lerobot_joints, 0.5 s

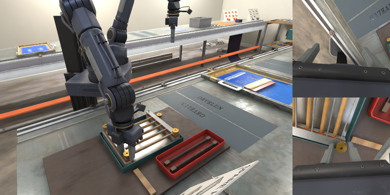R joints 65 35 8 85 -22 45 -110, 299 -621 76, 0 0 -100, 90 -44 0, 35. L joints -33 27 -6 88 -16 75 33, 442 57 330, 0 0 -100, 0 -100 0, 110. Torso joints 590. Base. Camera 440 -1064 544, -13 87 -48, 99 13 -3
{"right_j1.pos": 64.9, "right_j2.pos": 35.0, "right_j3.pos": 8.4, "right_j4.pos": 84.8, "right_j5.pos": -21.5, "right_j6.pos": 44.6, "right_j7.pos": -109.6, "right_grip.pos": 32, "left_j1.pos": -33.3, "left_j2.pos": 27.1, "left_j3.pos": -5.6, "left_j4.pos": 87.9, "left_j5.pos": -15.6, "left_j6.pos": 75.4, "left_j7.pos": 33.5, "left_grip.pos": 100, "t1.pos": 590.4, "forward.pos": 0.0, "left.pos": 0.0, "turn_left.pos": 0.0}

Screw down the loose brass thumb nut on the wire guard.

{"right_j1.pos": 68.2, "right_j2.pos": 35.6, "right_j3.pos": 13.4, "right_j4.pos": 84.4, "right_j5.pos": -25.5, "right_j6.pos": 45.9, "right_j7.pos": -129.9, "right_grip.pos": 0, "left_j1.pos": -33.3, "left_j2.pos": 27.1, "left_j3.pos": -5.6, "left_j4.pos": 87.9, "left_j5.pos": -15.6, "left_j6.pos": 75.4, "left_j7.pos": 33.5, "left_grip.pos": 100, "t1.pos": 590.4, "forward.pos": 0.0, "left.pos": 0.0, "turn_left.pos": 0.0}
